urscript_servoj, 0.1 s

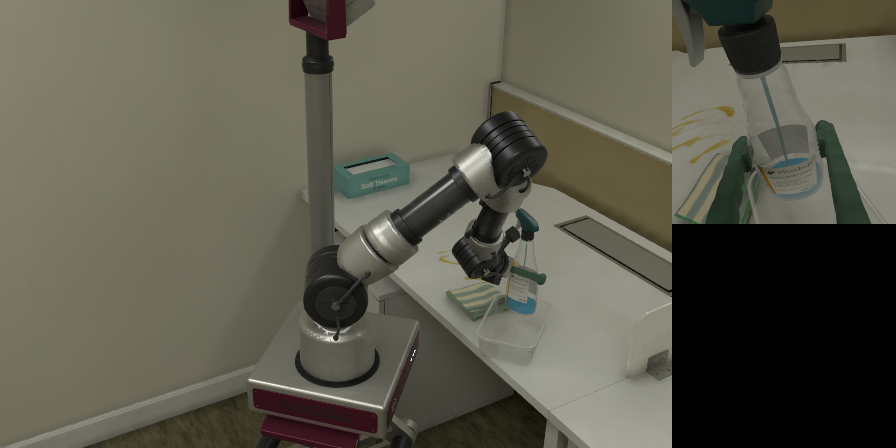R joints -17 45 37 139 -2 -50 149, 352 448 154, 35 76 -55, 91 -42 0, 69. Torso joints 173. Camera 453 -1196 1142, -29 84 -47, 95 31 -3
servoj([-0.2998, 0.7776, 0.6441, 2.4235, -0.0276, -0.8664, 2.5994])
rq_move(71)
set_torso([0.173])

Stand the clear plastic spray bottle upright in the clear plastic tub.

servoj([-0.3197, 0.8731, 0.6107, 2.4095, -0.0527, -0.9369, 2.5706])
rq_move(96)
set_torso([0.174])
